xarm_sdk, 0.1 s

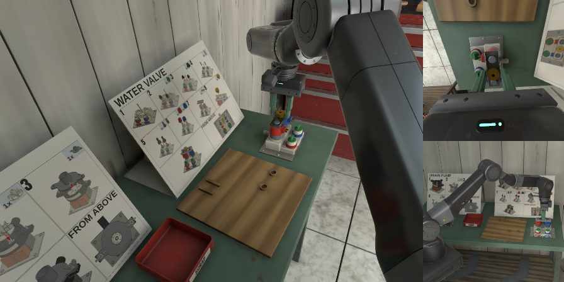R 727 -268 109, 0 0 -100, 81 58 0, 33. Camera 137 208 596, 73 -30 -62, -44 -90 -7
arm.set_servo_cartesian([726.7, -267.5, 108.9, -179.9, 0.2, 125.7])
arm.set_gripper_position(252)

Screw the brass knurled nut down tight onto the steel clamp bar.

arm.set_servo_cartesian([726.4, -267.8, 109.7, -179.9, 0.1, 147.7])
arm.set_gripper_position(0)
